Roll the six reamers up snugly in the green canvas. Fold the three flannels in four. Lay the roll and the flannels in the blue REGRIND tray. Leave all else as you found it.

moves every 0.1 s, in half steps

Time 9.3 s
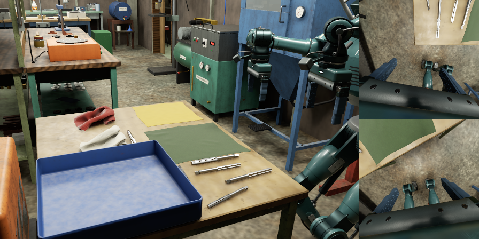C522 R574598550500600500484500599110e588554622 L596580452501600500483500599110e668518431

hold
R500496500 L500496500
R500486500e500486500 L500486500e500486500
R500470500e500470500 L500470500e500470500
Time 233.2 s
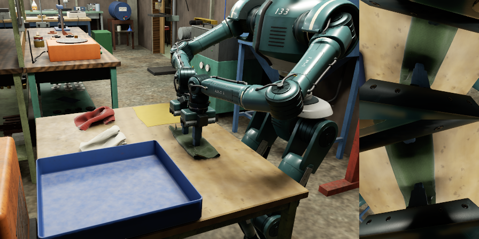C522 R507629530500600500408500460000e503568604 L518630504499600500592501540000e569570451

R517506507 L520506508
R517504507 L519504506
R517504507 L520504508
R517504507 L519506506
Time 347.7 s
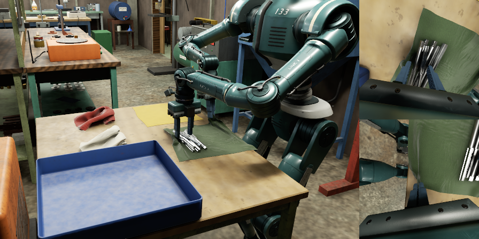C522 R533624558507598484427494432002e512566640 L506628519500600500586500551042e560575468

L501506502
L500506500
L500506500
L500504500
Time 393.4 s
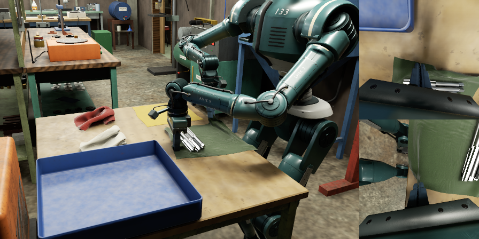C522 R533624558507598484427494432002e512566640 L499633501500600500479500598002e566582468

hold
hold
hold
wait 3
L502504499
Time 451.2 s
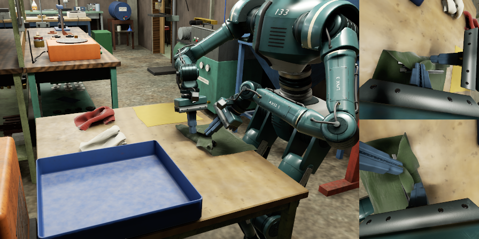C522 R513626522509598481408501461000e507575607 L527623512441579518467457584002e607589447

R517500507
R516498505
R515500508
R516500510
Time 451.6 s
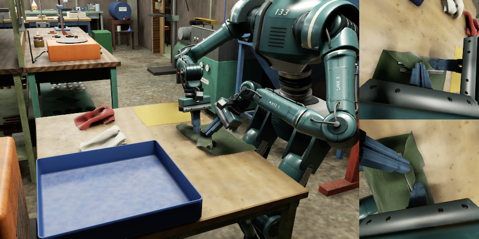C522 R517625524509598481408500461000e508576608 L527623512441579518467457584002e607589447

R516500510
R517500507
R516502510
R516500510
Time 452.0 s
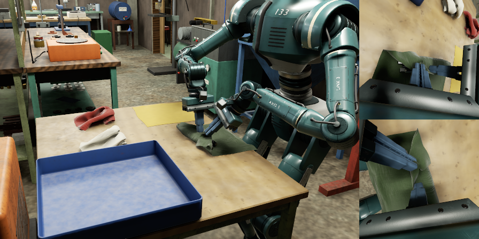C522 R520625525509598481408500461000e509576610 L527623513441579518468457584002e607589447

R516500510
R516500510500500500500
R513502507
R507502505
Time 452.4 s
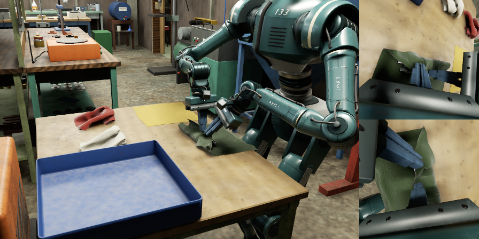C522 R523626527508598480408500461000e509577612 L527623513441579518468457584002e607589447

hold
hold
hold
hold
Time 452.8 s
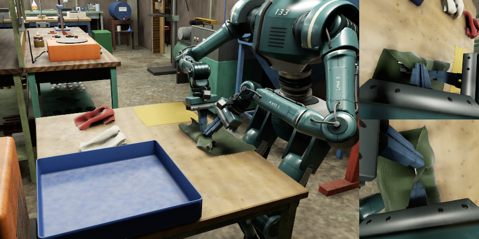C522 R523626527508598481408500461000e509577612 L527623513441579518468457584002e607589447

hold
hold
hold
hold
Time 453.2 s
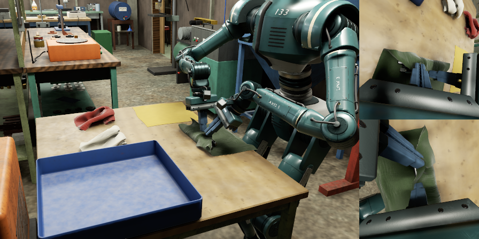C522 R523626527509598481408500461000e509577612 L527623512441579518468457584002e607589447

hold
hold
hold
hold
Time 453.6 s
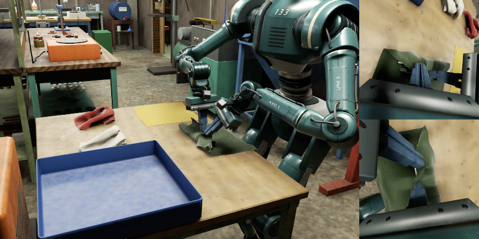C522 R523626527508598481408500461000e509577612 L527623512441579518468457584002e607589447

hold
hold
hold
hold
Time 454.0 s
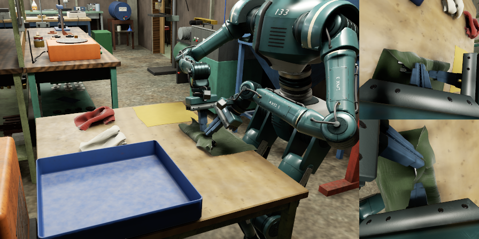C522 R523626527509598481408500461000e509577612 L527623513441579518468457584002e607589447

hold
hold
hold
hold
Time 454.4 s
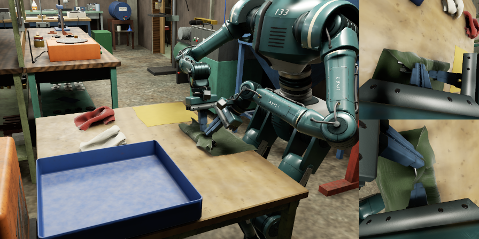C522 R523626527509598481408500461000e509577612 L527623513441579518468457584002e607589447

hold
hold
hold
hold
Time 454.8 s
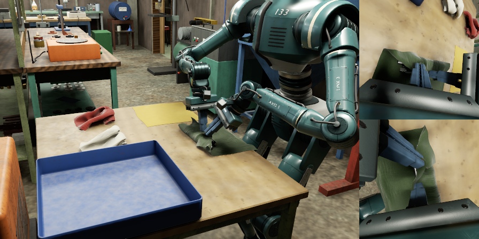C522 R523626527509598481408500461000e509577612 L527623513441579518468457584002e607589447

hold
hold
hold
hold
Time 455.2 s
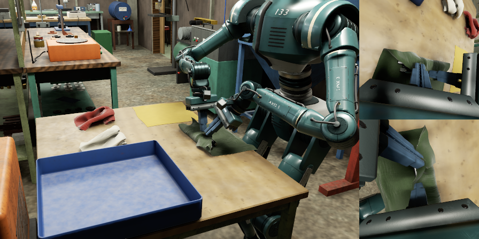C522 R523626527509598481408500461000e509577612 L527623513441579518468457584002e607589447

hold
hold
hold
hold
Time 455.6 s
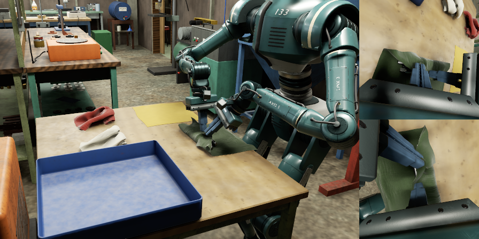C522 R523626527509598481408500461000e509577612 L527623513441579518468457584002e607589447

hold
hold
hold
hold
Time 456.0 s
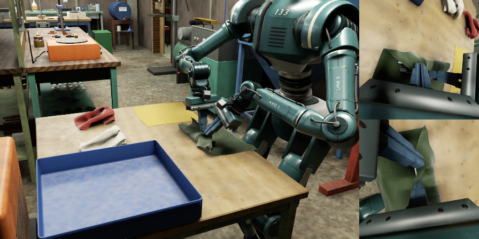C522 R523626527509598481408500461000e509577612 L527623513441579518468457584002e607589447

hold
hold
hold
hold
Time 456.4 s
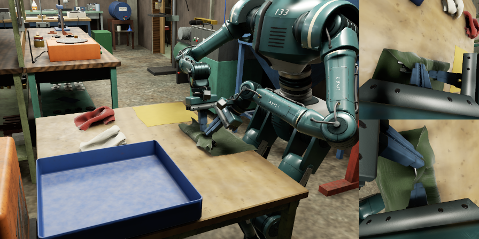C522 R523626527509598481408500461000e509577612 L527623513441579518468457584002e607589447

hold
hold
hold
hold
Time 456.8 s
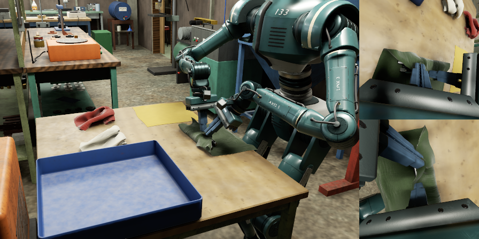C522 R523626527509598481408500461000e509577612 L527623513441579518468457584002e607589447

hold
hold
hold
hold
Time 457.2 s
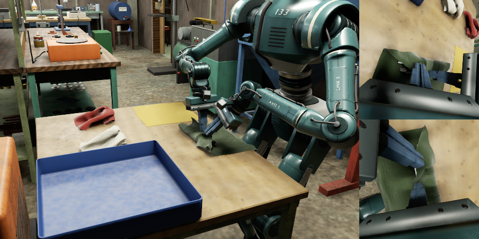C522 R523626527509598481408500461000e509577612 L527623513441579518468457584002e607589447

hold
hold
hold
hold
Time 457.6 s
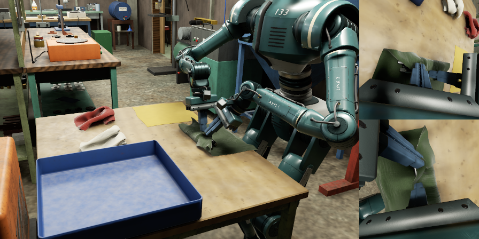C522 R523626527509598481408500461000e509577612 L527623513441579518468457584002e607589447

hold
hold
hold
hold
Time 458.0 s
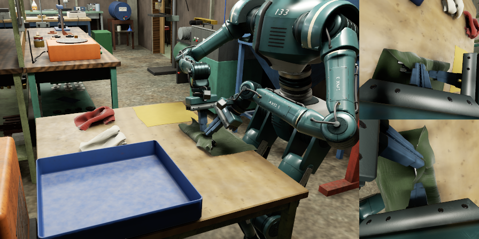C522 R523626527509598481408500461000e509577612 L527623513441579518468457584002e607589447

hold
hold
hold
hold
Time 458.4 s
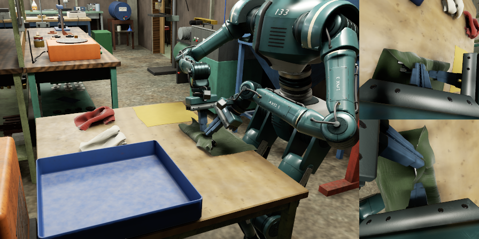C522 R523626527509598481408500461000e509577612 L527623513441579518468457584002e607589447

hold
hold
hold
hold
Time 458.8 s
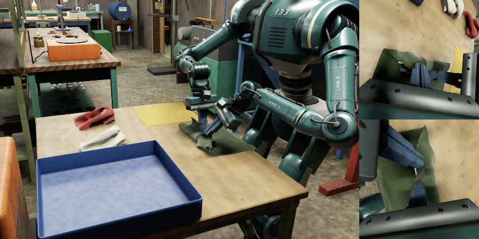C522 R523626527509598481408500461000e509577612 L527623513441579518468457584002e607589447

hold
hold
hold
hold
